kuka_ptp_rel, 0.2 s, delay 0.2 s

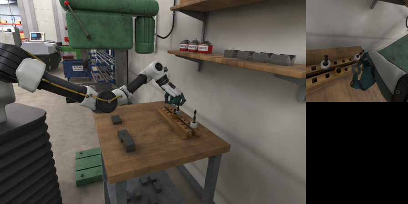R joints 48 30 62 -12 -93 71, 539 -588 147, 13 1 -99, -1 -100 -1, 18, tips 17 24 107, 17 69 108, 6 45 64, -10 41 58, -21 41 52. Torso joints 388. Camera -329 -813 489, 87 35 -34, 38 -92 3

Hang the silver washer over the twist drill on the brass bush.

PTP_REL {A1 2.30, A2 -0.80, A3 -4.01, A4 -1.21, A5 2.24, A6 -0.32}
GRIP(3.1)
